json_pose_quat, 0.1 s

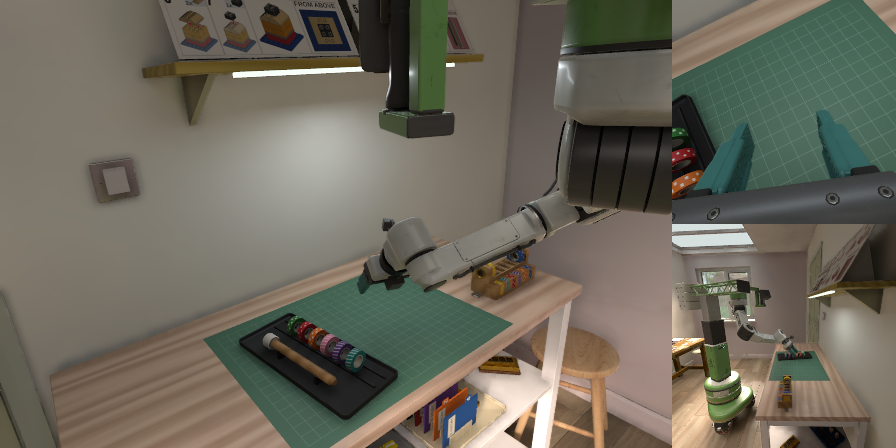R 823 127 115, 67 13 -73, 16 -99 -3, 63. Base. Camera -29 368 582, 93 -17 -33, -20 -98 -5
{"arm": {"position": [0.823, 0.127, 0.115], "rotation": [0.043, -0.929, -0.067, -0.362], "gripper": 0.063}, "base": [0.000, 0.000, 0.000]}

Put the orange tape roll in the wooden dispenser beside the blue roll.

{"arm": {"position": [0.807, 0.176, 0.112], "rotation": [0.068, -0.918, -0.141, -0.365]}}
